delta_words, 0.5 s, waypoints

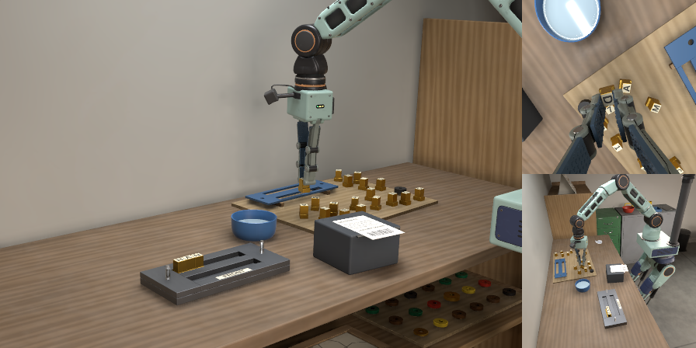R 105 383 1505, 0 100 0, -40 0 92, 14. Base. Camera 1298, 1 25 97, 100 -2 0

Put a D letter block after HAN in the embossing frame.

R left 98 down 1 near 150 ccw 9 close 7 B500500500
